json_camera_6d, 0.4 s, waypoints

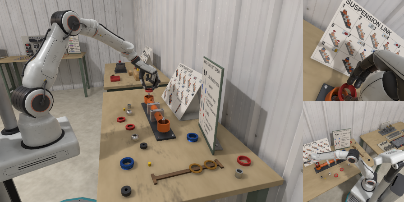R -17 -96 1295, 3 93 38, 100 -4 3, 28, tips 22 44 175, 33 91 177, 8 95 177, -15 61 79, -31 59 72. Base. Camera 549, -3 -92 -38
{"arm": {"position": [-0.017, -0.096, 1.295], "rotation": [-0.040, -0.375, 0.926, 0.999, -0.039, 0.027], "gripper": 0.028, "thumb": [0.022, 0.044, 0.175], "index": [0.033, 0.091, 0.177], "middle": [0.008, 0.095, 0.177], "ring": [-0.015, 0.061, 0.079], "little": [-0.031, 0.059, 0.072]}, "base": [0.000, 0.000, 0.000]}

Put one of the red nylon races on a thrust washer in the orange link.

{"arm": {"position": [-0.019, -0.072, 1.308], "rotation": [-0.040, -0.374, 0.927, 0.999, -0.038, 0.028], "gripper": 0.013, "thumb": [0.022, 0.051, 0.174], "index": [0.032, 0.089, 0.176], "middle": [0.008, 0.090, 0.175], "ring": [-0.015, 0.062, 0.079], "little": [-0.030, 0.059, 0.072]}, "base": [0.000, 0.000, 0.000]}
